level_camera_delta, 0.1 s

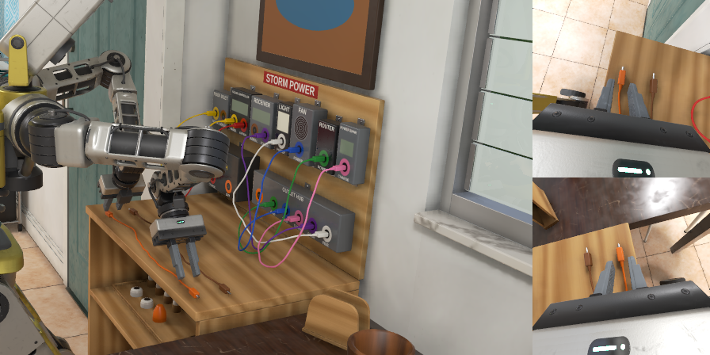R -123 623 1436, 32 76 -56, -86 0 -50, 25. L -370 624 1852, -33 77 55, 86 0 52, 25. Base. Camera 665, 2 27 96, 100 -7 0

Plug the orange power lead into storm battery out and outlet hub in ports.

R502506498500500500500 L500506502501499500500 B500500500
